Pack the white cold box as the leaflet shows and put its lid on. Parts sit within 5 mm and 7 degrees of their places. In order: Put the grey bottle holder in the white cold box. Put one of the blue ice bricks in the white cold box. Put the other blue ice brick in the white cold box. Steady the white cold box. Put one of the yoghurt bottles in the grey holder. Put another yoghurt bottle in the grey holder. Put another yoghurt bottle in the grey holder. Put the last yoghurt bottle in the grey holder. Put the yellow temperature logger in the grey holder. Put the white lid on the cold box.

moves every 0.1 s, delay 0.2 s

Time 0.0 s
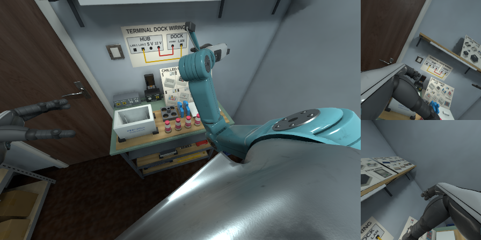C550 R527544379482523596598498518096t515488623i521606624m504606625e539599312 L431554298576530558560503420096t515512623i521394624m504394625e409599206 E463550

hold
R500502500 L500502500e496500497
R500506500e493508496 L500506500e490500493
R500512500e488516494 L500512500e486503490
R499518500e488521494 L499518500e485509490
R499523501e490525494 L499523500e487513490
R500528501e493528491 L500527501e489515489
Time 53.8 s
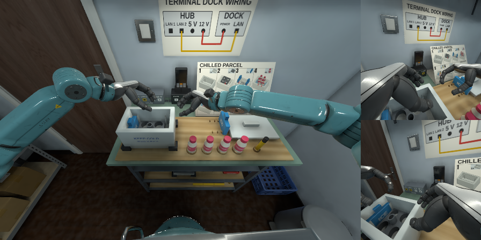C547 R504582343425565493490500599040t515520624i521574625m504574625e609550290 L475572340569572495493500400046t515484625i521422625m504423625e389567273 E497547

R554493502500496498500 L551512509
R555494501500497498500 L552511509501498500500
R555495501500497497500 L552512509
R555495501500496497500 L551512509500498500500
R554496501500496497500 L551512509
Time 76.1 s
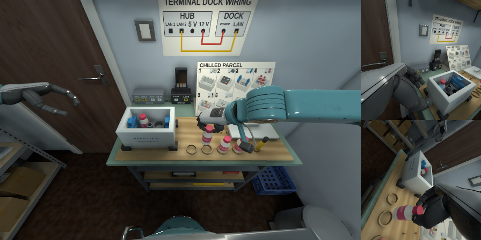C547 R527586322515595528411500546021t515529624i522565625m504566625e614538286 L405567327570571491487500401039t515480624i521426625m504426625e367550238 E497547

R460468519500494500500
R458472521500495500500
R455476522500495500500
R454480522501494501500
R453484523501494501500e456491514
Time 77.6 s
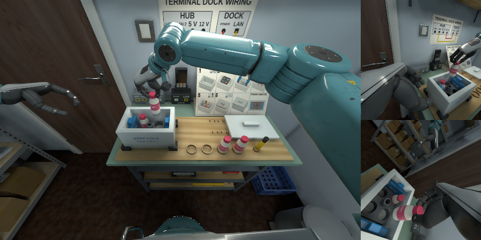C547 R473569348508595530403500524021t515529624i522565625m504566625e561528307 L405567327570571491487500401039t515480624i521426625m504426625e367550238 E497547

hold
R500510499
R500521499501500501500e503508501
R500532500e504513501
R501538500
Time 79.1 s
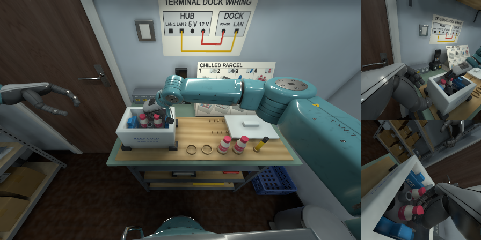C547 R473599348507595531403499524021t515529624i522565625m504566625e561545308 L405567327570571491487500401039t515480624i521426625m504426625e367550238 E497547

Rt500511497i499493498m500496498
Rt500504499i500498499m500498499
R500499500t500499500i500501500m500501500
R500497500t500499500i500501500m500501500
R501489500t500498500i500502500m500502500
R504479499498501501500t500498500i500502500m500502500e505485501
R518472494494504503500t500495500i500505500m500505500
R533472489490507505500t500495500
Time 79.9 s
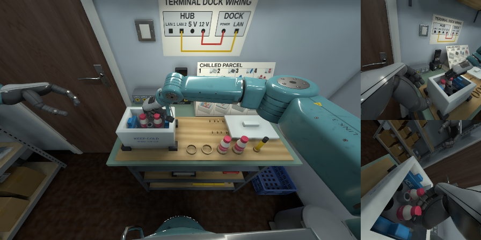C547 R473596348507595531403499524026t515527624i522568625m504568625e562544308 L405567327570571491487500401039t515480624i521426625m504426625e367550238 E497547

R544478486487509507500
R550486484486509508500t500498500
R553494483485510508500
R554497483485510508500t500499501e555504478
R555501483484510508500e552505474
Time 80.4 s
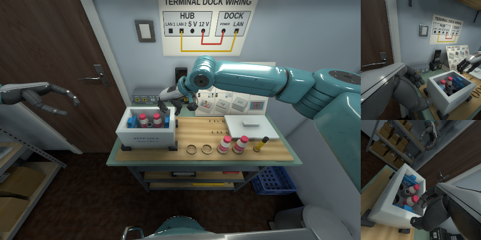C547 R493585341498599511408494538036t515522624i522572625m504573625e582539305 L405567327570571491487500401039t515480624i521426625m504426625e367550238 E497547

R554503482484510508500e550507469
R554506482484510508500
R554507482485510508500
R554510482485510508500
R553511483485509508500
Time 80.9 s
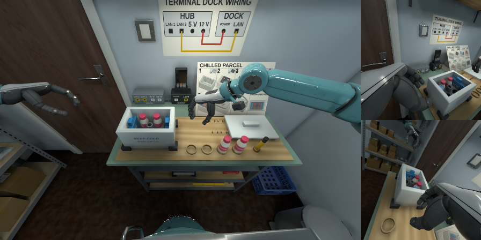C547 R521586331483597485417494556037t515521625i522572625m504573625e609543290 L405567327570571491487500401039t515480624i521426625m504426625e367550238 E497547

R550514484485509507500
R544515486487508506500
R532516489491505504500
R520514493495503502500
R510509497498501501500
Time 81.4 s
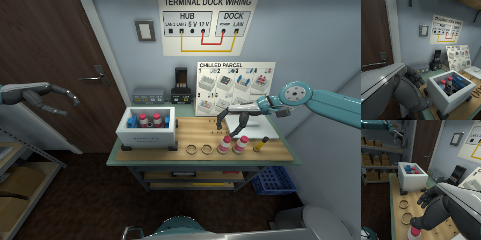C547 R546592321466588466428499570037t515521625i522572625m504573625e627546269 L405567327570571491487500401039t515480624i521426625m504426625e367550238 E497547

R503504499
hold
hold
R500500500
hold
R500502501t500498500i500502501m500502500
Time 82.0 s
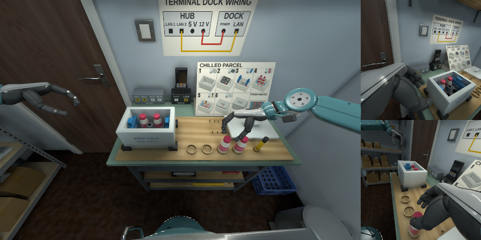C547 R550595320465586464429500570037t515521625i522572625m504573625e629547265 L405567327570571491487500401039t515480624i521426625m504426625e367550238 E497547

R500510502
R500518503
R500519502
R501517501e499502502
R501510500
hold
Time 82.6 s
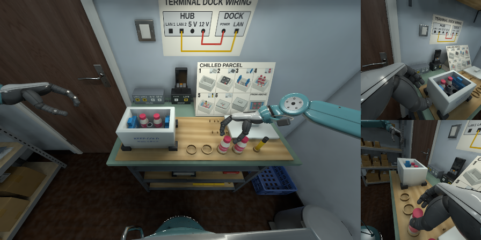C547 R550601321464586464429500570040t515519625i522574626m504575625e628549266 L405567327570571491487500401039t515480624i521426625m504426625e367550238 E497547

hold
hold
Rt500507500i500492500m500494500
Rt500512500i500487500m500489500
Rt500507500i500492500m500488500
Rt500506499i499494499m500494499
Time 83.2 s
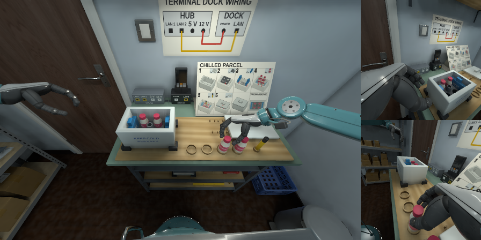C547 R550604321465586464429500570034t515522625i522570626m504572625e628549266 L405567327570571491487500401039t515480624i521426625m504426625e367550238 E497547

Ri499495498m500500499
Rt501512497i499491498m500499499
Rt502518495i500488497m501496499
Rt502519494i500487496m501495498
R500495500i499486496m500494498
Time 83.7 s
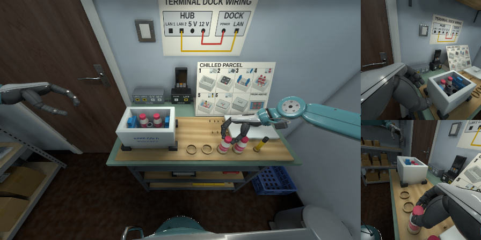C547 R550604321465586464429500570023t514527625i521565626m504566625e628549266 L405567327570571491487500401039t515480624i521426625m504426625e367550238 E497547

R499486500m500494498
R495474501501499500500
R488463502500498500500t503518495
R477458504500497500500
R466459505500496500500
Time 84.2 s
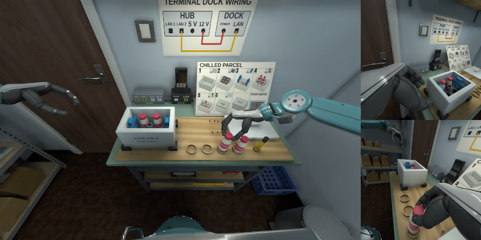C547 R549596321465587465428500570022t514528624i521564626m504565625e628547266 L405567327570571491487500401039t515480624i521426625m504426625e367550238 E497547

R458464506500496500500
R454469507500496500500e476489535
R452473507500496500500e471488536
R450476507500496500500e468489535
R448479508500496501500e464490534
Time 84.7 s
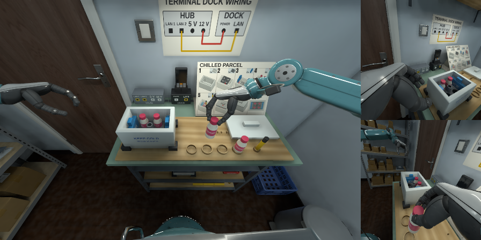C547 R529576324468587462423500564022t514528624i521564626m504565625e620543280 L405567327570571491487500401039t515480624i521426625m504426625e367550238 E497547

R447482508500496501500
R447483508500496500500
R446486507500496500500
R446488508501496501500
R445490508501496501500e449492519
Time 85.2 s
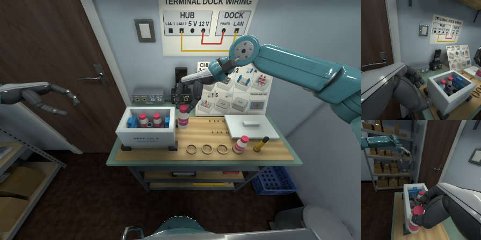C547 R500566328472587459418501558022t514528624i521564626m504565625e599537298 L405567327570571491487500401039t515480624i521426625m504426625e367550238 E497547

R445493508500496501500e446492515
R445496508500496500500e443495511
R448502508501496500500e445499506
R453507507501497501500
R464511506501498501500
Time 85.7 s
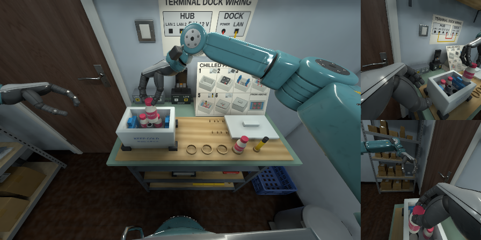C547 R471562332475586456414501551022t514528624i521564626m504565625e570534307 L405567327570571491487500401039t515480624i521426625m504426625e367550238 E497547

R477514504
R488513503
R495509502
R499504501500500500500
hold
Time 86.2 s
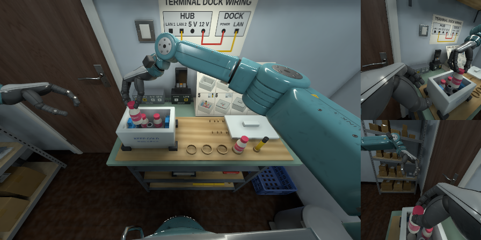C547 R456568334476586456412500548022t515528624i521564626m504565625e551537307 L405567327570571491487500401039t515480624i521426625m504426625e367550238 E497547

hold
hold
R500510500502500500500
R499521500
R499533500501500499500
R499539500e500518499
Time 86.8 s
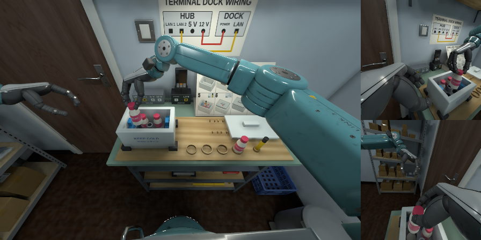C547 R456571334476587457412500548022t515528624i521564626m504565625e551539307 L405567327570571491487500401039t515480624i521426625m504426625e367550238 E497547

R500538500e500518499
R500532500e500517498
R500525500e499514498
R500521500e499511498
R500520500e499511498
